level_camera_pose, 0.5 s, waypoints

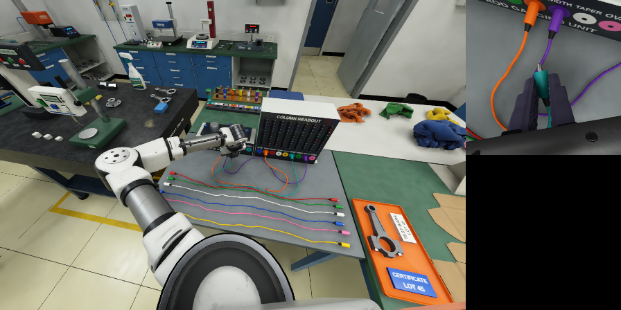R -17 577 528, -15 90 40, 94 1 33, 13. Base. Camera 677, 0 74 67, 100 0 0
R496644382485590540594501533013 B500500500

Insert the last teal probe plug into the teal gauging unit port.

R518649387500591543600501498000
